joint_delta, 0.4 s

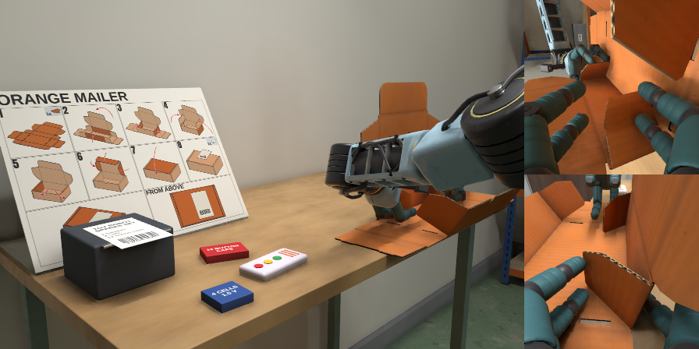R joints 8 27 -17 83 102 -71 -3, 444 -95 811, 8 95 -30, 100 -8 4, 48, tips 18 -32 131, 19 32 131, -19 31 131, -19 -32 131. L joints 33 43 -54 83 126 -62 -94, 442 70 841, -9 -93 -36, 4 36 -93, 48, tips 19 32 131, 19 -32 131, -19 -32 131, -19 33 131. Torso joints 690. Base. Camera 120 947 1057, 60 -78 -19, -80 -61 -1

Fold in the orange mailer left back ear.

R496496499496495506486485t501500500i500493500m500500500r500502500 L513518499476524461475499t500500501i500500500m500500500r500499500 B500500500
